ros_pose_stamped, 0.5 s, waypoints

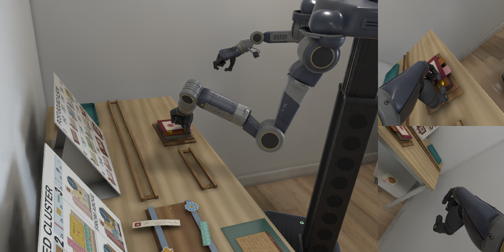R 436 -396 141, 33 -17 -93, 83 53 20, 20, tips 16 23 106, 17 72 107, 6 44 74, -10 40 66, -21 39 59. L 496 110 33, 0 1 -100, -48 88 1, 8, tips 19 -30 107, 18 -62 108, 7 -45 63, -10 -42 57, -22 -42 51. Base. Camera 235 1258 639, 19 -88 -44, -97 -23 4
right_pose: {position: {x: 0.4358, y: -0.3957, z: 0.1414}, orientation: {x: 0.487, y: 0.853, z: 0.008, w: 0.190}}
right_gripper: {position: 0.0199}
right_thumb: {thumb_x: 0.0163, thumb_y: 0.0228, thumb_z: 0.1064}
right_index: {index_x: 0.0167, index_y: 0.0718, index_z: 0.1074}
right_middle: {middle_x: 0.0063, middle_y: 0.0436, middle_z: 0.0743}
right_ring: {ring_x: -0.0099, ring_y: 0.0398, ring_z: 0.0661}
right_little: {little_x: -0.0212, little_y: 0.0392, little_z: 0.0591}
left_pose: {position: {x: 0.4960, y: 0.1100, z: 0.0326}, orientation: {x: -0.249, y: 0.969, z: 0.005, w: 0.001}}
left_gripper: {position: 0.0082}
left_thumb: {thumb_x: 0.0188, thumb_y: -0.0300, thumb_z: 0.1070}
left_index: {index_x: 0.0178, index_y: -0.0617, index_z: 0.1082}
left_middle: {middle_x: 0.0065, middle_y: -0.0446, middle_z: 0.0628}
left_ring: {ring_x: -0.0103, ring_y: -0.0419, ring_z: 0.0565}
left_little: {little_x: -0.0218, little_y: -0.0419, little_z: 0.0513}
base: {forward: 0.0000, left: 0.0000, turn_left: 0.000}

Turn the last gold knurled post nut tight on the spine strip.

right_pose: {position: {x: 0.4367, y: -0.3958, z: 0.1409}, orientation: {x: 0.487, y: 0.853, z: 0.008, w: 0.190}}
right_gripper: {position: 0.0194}
right_thumb: {thumb_x: 0.0162, thumb_y: 0.0228, thumb_z: 0.1063}
right_index: {index_x: 0.0163, index_y: 0.0719, index_z: 0.1073}
right_middle: {middle_x: 0.0063, middle_y: 0.0435, middle_z: 0.0738}
right_ring: {ring_x: -0.0099, ring_y: 0.0398, ring_z: 0.0657}
right_little: {little_x: -0.0212, little_y: 0.0386, little_z: 0.0595}
left_pose: {position: {x: 0.4973, y: 0.1083, z: 0.0310}, orientation: {x: 0.069, y: 0.998, z: 0.002, w: 0.001}}
left_gripper: {position: 0.0000}
left_thumb: {thumb_x: 0.0193, thumb_y: -0.0471, thumb_z: 0.0970}
left_index: {index_x: 0.0218, index_y: -0.0439, index_z: 0.0972}
left_middle: {middle_x: 0.0065, middle_y: -0.0440, middle_z: 0.0633}
left_ring: {ring_x: -0.0102, ring_y: -0.0428, ring_z: 0.0556}
left_little: {little_x: -0.0212, little_y: -0.0412, little_z: 0.0514}
base: {forward: 0.0000, left: 0.0001, turn_left: 0.000}
